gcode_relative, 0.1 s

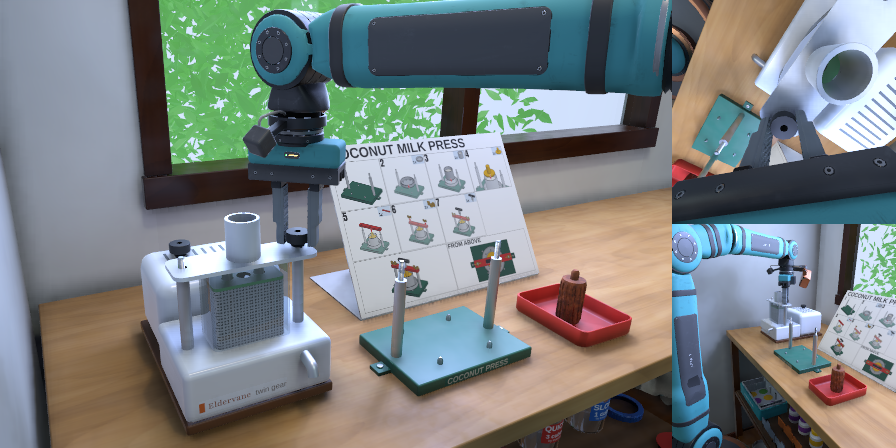R 543 273 1028, 0 0 -100, 65 76 0, 29. Camera -53 550 1265, 83 -46 -32, -48 -88 2

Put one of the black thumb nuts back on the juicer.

G91 G1 X0.0 Y0.0 Z0.0 A0.0 B0.0 C-11.9 S19.2
